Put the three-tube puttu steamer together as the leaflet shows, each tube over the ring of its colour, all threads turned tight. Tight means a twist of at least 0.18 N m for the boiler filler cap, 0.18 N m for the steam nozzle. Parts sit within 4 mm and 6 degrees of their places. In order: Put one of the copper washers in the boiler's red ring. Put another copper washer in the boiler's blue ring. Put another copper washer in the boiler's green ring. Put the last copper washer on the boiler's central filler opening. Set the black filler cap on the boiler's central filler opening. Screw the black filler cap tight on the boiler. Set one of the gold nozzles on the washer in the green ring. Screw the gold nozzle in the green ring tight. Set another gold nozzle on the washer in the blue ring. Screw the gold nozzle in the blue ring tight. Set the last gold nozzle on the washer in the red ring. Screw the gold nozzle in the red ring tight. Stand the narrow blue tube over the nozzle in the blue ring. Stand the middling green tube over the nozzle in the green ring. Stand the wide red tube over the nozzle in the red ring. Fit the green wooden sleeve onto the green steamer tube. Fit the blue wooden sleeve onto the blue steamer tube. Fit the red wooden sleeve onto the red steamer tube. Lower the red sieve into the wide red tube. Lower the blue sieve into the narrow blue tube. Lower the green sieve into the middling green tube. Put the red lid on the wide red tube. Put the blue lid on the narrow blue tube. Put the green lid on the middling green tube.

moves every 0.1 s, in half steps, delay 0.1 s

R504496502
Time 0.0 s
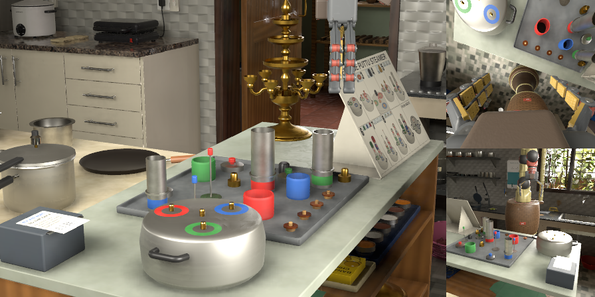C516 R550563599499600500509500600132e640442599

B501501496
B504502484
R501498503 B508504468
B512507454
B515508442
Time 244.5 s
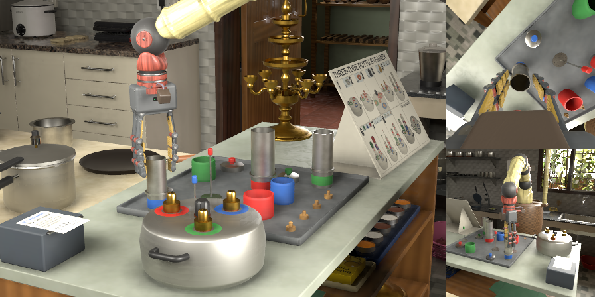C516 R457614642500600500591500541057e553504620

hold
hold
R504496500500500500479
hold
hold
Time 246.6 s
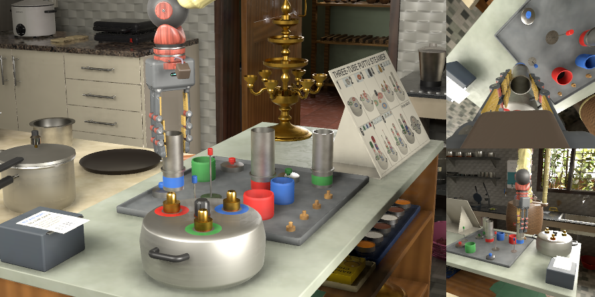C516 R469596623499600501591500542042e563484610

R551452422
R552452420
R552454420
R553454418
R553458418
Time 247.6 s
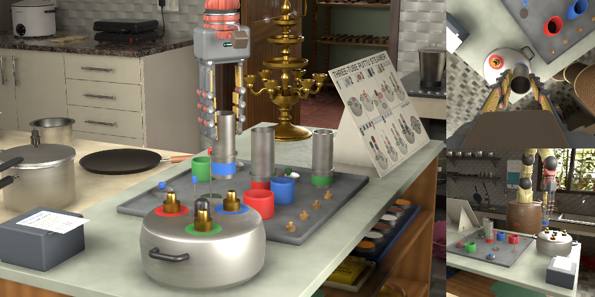C516 R496577581500600501591500542042e588460591

R514514484
R506512496
R504506500
hold
hold
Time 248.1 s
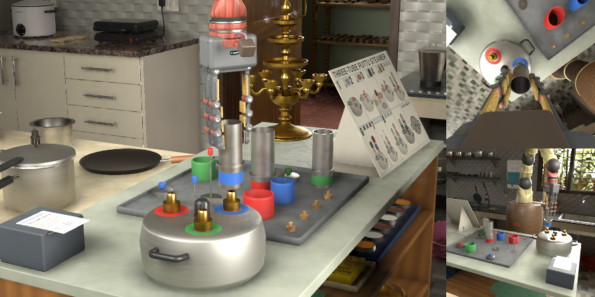C516 R498580577500600500591500542042e589460589

hold
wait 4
R504496502
hold
hold
R502496501
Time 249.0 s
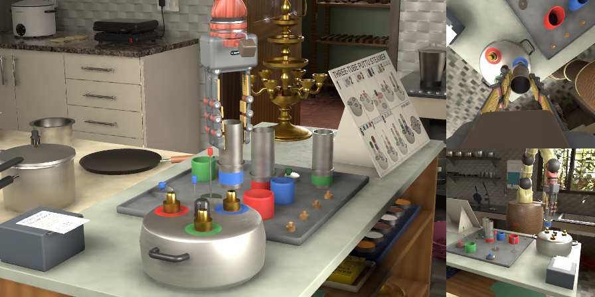C516 R498580577500600500591500542042e589460589

hold
hold
R504494502
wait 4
R504500502
R504504502
R504508500
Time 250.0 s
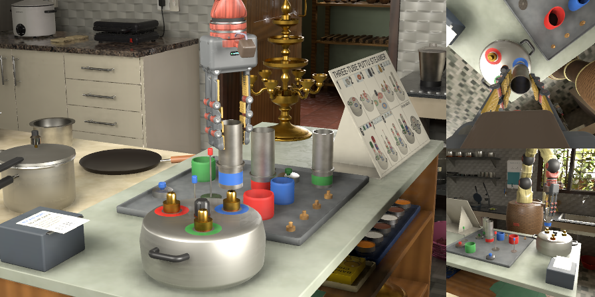C516 R498581577500600500591500542042e588460589

R504506500
R504506502
R504506502
R504508502
R504508500
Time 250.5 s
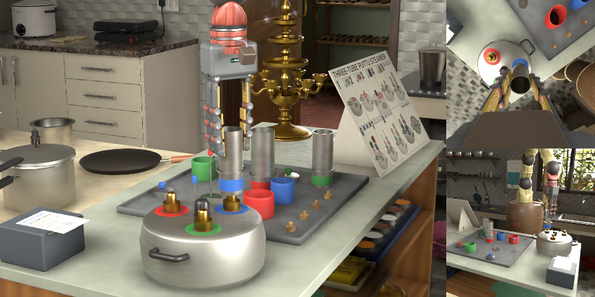C516 R498584577500600500591500542042e587461589

R504508502
R504506502
R504506502
R504506500
R504504500
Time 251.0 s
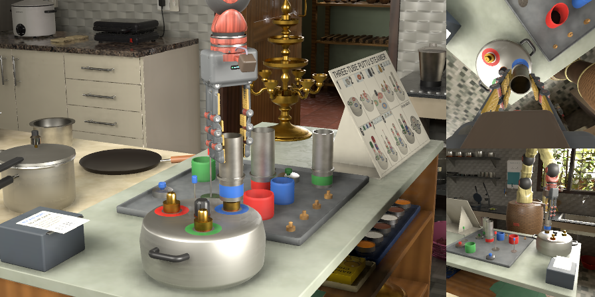C516 R498587577500600500591500542042e586462589

hold
hold
R502496501500500500511
hold
hold
hold
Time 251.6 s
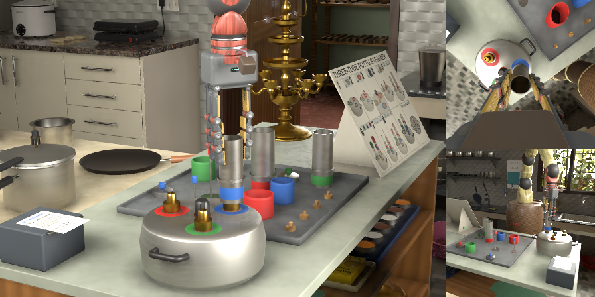C516 R498587577500600500591500542042e586462589

hold
hold
hold
hold
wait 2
R504480502
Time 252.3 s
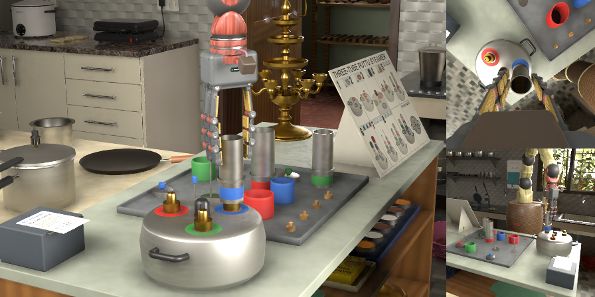C516 R498587577500600500591500542053e586462589

R504460502500500500511
R504438502499498502500
R509430510500492500500
R524442541500484500500
R540466572500478500500
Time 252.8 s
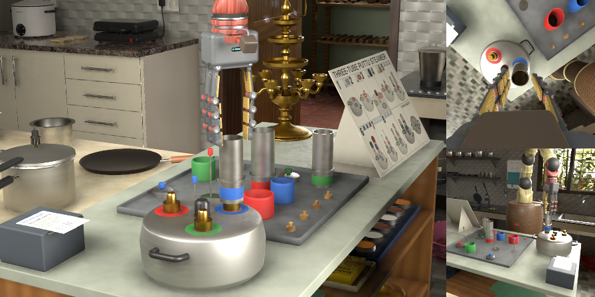C516 R499577578500600500590500544053e591458590

R550486590500478500500
R552496595500482500500
R553502593501486498500
R551506592501488498500
R551508592501490498500
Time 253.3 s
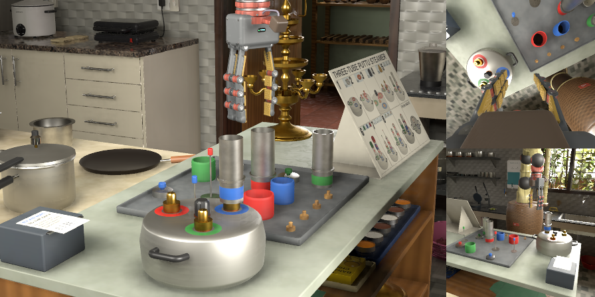C516 R510573600499600500581501559064e601452599

R553510593502492501500
R553510593502492501500
R555510594501492498500
R553512593501492498500
R551514592503492499500
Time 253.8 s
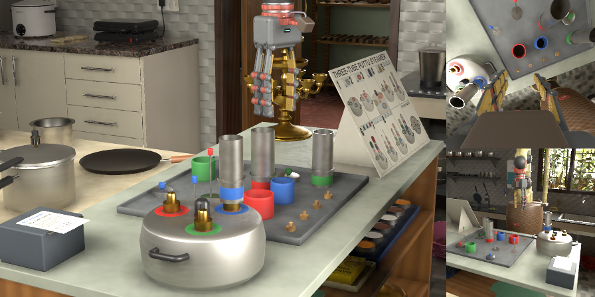C516 R524577625500600499575501566064e608449607

R551514592503490499500
R551512592502490501500
R553516593502492501500
R553518593503490499500
R551518592501488498500
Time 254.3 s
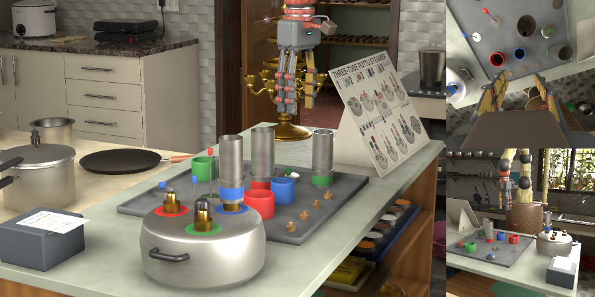C516 R537581650499600499570501572064e613449616

R550520591501488498500
R550524591502488501500
R549528589502484501500
R543532576503482499500
R532534556503480499500
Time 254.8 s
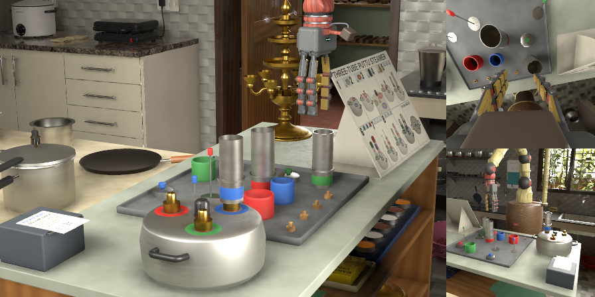C516 R549588675499600499560501580064e614452627

R518530530503484499500
R506522511502490501500
R502512501
R501506498
hold
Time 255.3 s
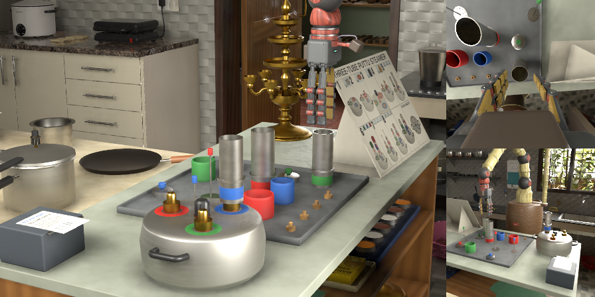C516 R554596683500600500550501586064e612456633

R503498499
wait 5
R502498496
hold
hold
hold
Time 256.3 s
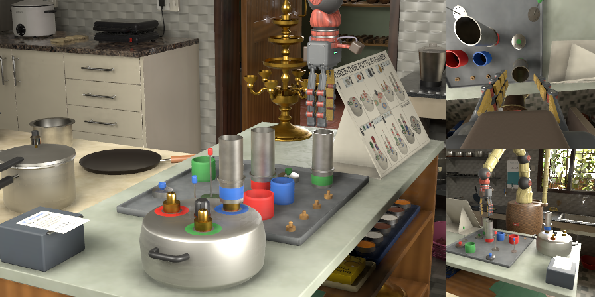C516 R554596682500600500551500586064e612456632

R501514498
R501534498
R501554498
R503560499
R503552497
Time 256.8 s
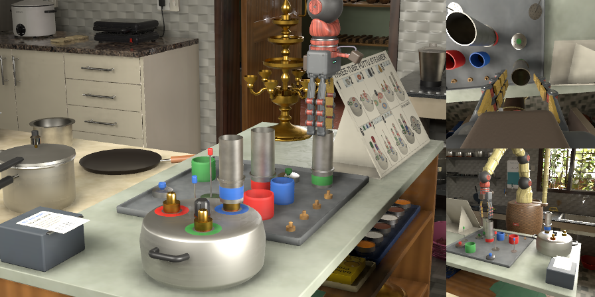C516 R553603682500600500551500586064e608459635

R503534499
R503514499
hold
hold
R503496499500500500478
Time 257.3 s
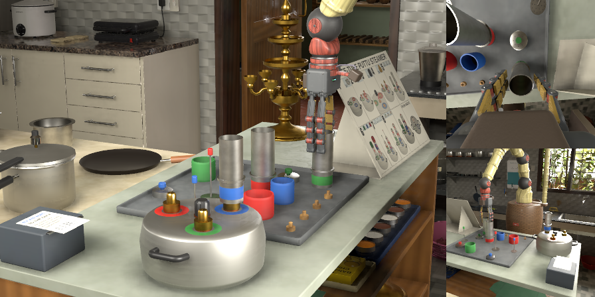C516 R553612682500600500551500586064e605463638

hold
hold
hold
hold
hold
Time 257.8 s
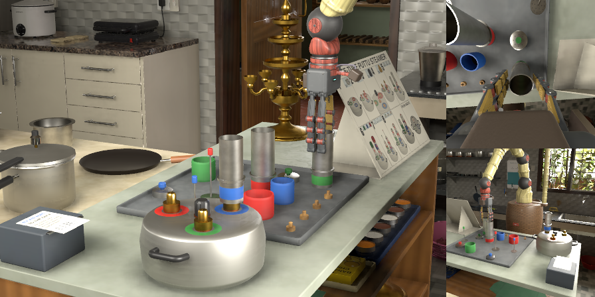C516 R553612682500600500551500586057e605463638

hold
hold
hold
hold
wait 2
R501482494
